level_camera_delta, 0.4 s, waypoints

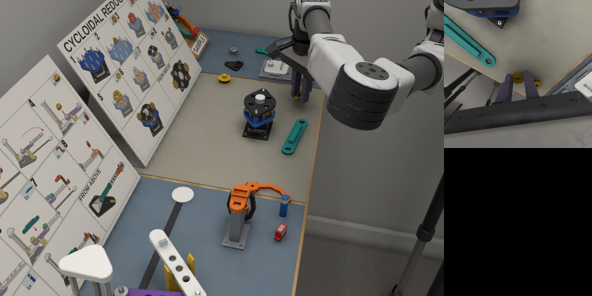R 198 655 1016, 0 100 0, -57 0 82, 23. Camera 697, 1 63 78, 100 -2 0

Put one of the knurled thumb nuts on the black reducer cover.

R460430450500453499478
